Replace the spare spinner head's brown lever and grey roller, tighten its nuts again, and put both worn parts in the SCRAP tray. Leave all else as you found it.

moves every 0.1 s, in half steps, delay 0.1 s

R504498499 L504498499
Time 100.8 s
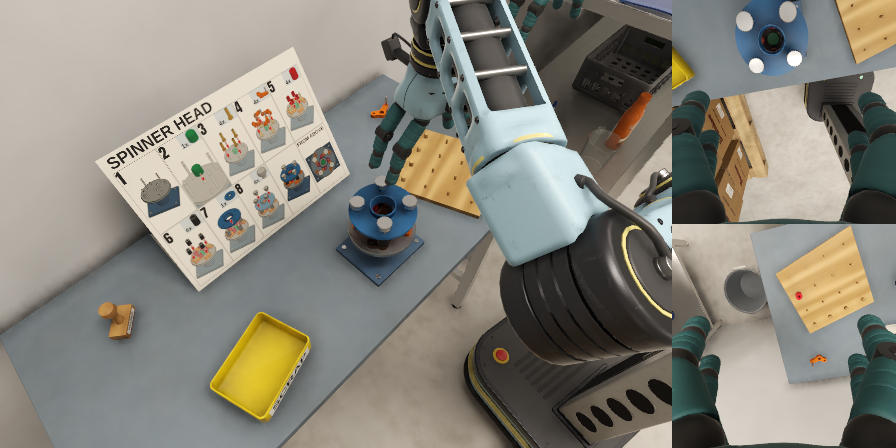C555 R582599423500600500416500445112t519434631i519566631m481566631r481434631e657557426 L524604354500600500584500554111t519566631i519434631m481434631r481566631e541567282

B501503503
B504511510
B508522520
B511534530
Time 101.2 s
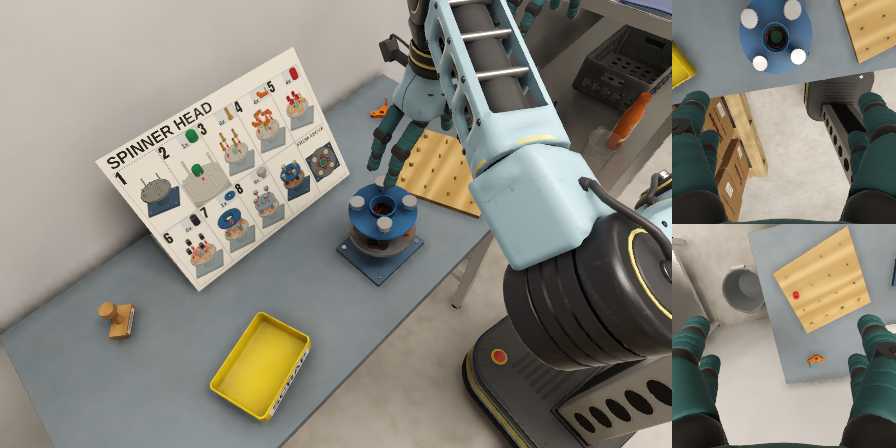C555 R577598421500600500418500443112t519434631i519566631m481566631r481434631e650557425 L521603351500600500583501556111t519566631i519434631m481434631r481566631e538567278

B514543539
B516551546
B518557551
B519560553
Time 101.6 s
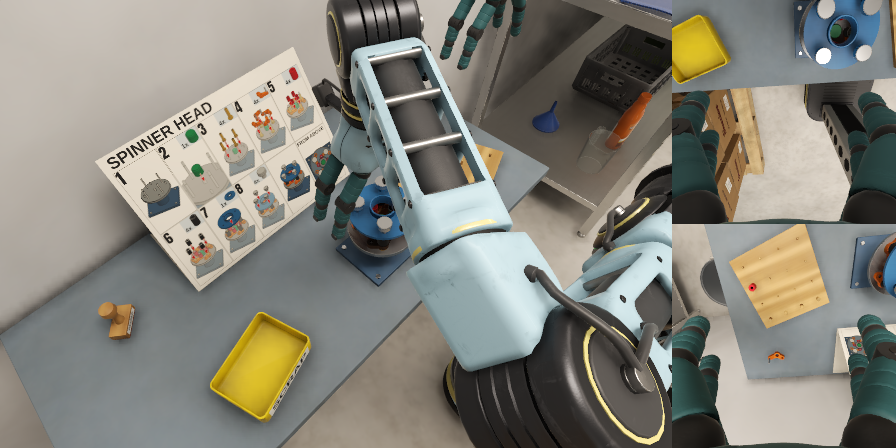C555 R545599404500600500425500434112t519434631i519566631m481566631r481434631e619557418 L498604328500600500575500566111t519566631i519434631m481434631r481566631e526567259

B519561554
B518559553
B516555549
B515548543
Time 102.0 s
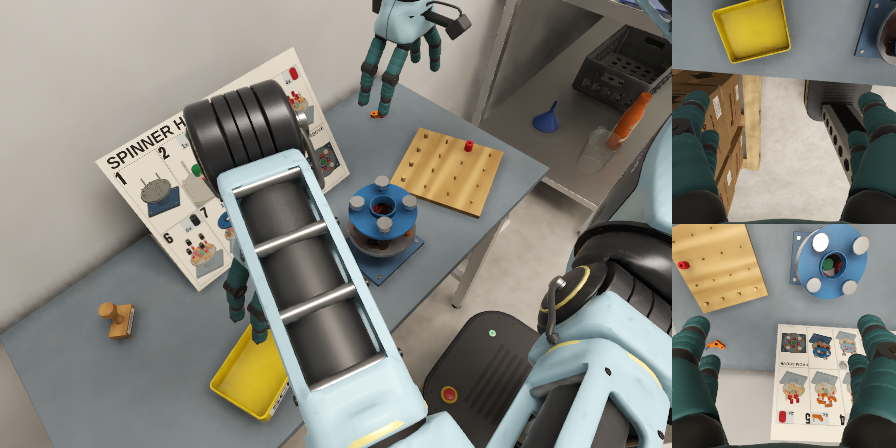C555 R511599379501600500436501423112t519434631i519566631m481566631r481434631e583557405 L476604297501600500564500577111t519566631i519434631m481434631r481566631e515567233

R509498503 B513540536
B510530528
B506519517
hold
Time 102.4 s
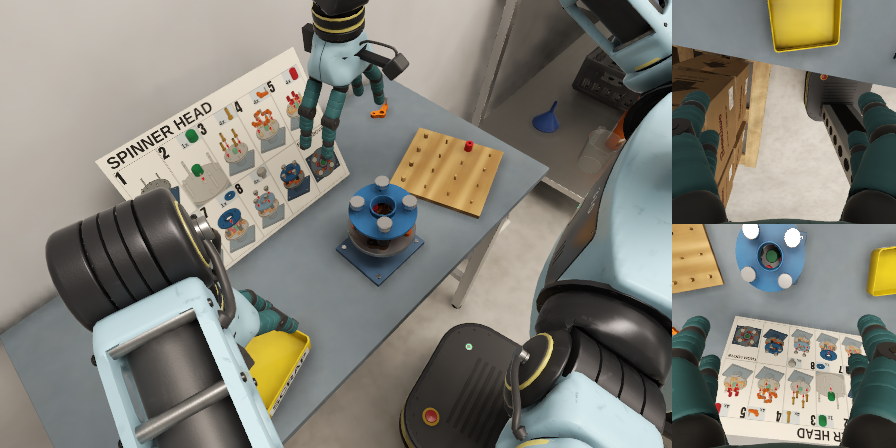C555 R495599364501600500443501418112t519434631i519566631m481566631r481434631e565557395 L467604278500600500558500582111t519566631i519434631m481434631r481566631e510566218

hold
hold
hold
hold
